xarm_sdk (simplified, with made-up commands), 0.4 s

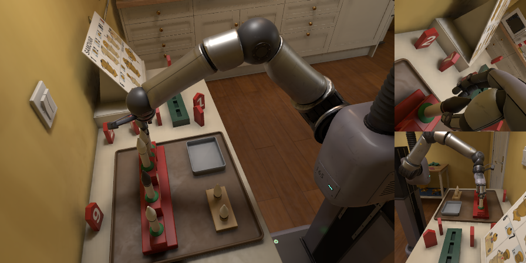R 551 -306 141, 0 0 -100, 10 -100 0, 30, tips 12 18 104, 20 61 105, 5 61 105, -8 34 55. Base. Camera 471 297 666, -10 -72 -68, -98 20 -6
arm.set_servo_cartesian([550.6, -305.6, 140.5, 180.0, -0.1, 5.7])
arm.set_gripper_position(319)
arm.move_thumb(12.4, 17.8, 104.1)
arm.move_index(20.0, 60.5, 105.4)
arm.move_middle(5.3, 60.8, 105.3)
arm.move_ring(-8.5, 33.6, 55.4)
base.move(0.0, 0.0, 0.0)

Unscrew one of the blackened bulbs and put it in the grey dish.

arm.set_servo_cartesian([550.3, -303.9, 139.7, 180.1, -0.2, -20.2])
arm.set_gripper_position(318)
arm.move_thumb(12.5, 17.5, 104.4)
arm.move_index(20.6, 61.2, 105.4)
arm.move_middle(4.9, 60.6, 105.3)
arm.move_ring(-8.4, 33.6, 55.1)
base.move(-0.1, 0.0, 0.0)
